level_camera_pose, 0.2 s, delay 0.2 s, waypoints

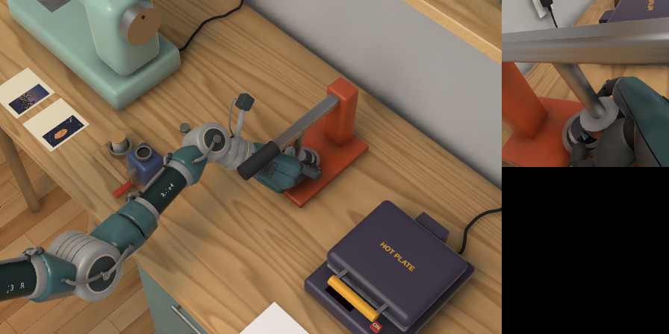R 79 1343 928, 52 65 55, 73 0 -68, 24, tips 18 19 107, 17 73 108, 6 44 66, -10 42 59, -22 41 53. Camera 1378, -2 83 56, 100 2 0
R520836482552565555573500432024t500500500i500500500m500500500r500500500l500500500

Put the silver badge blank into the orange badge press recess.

R520836482553564556573500432031t498495501i499506500m500501500l501500499
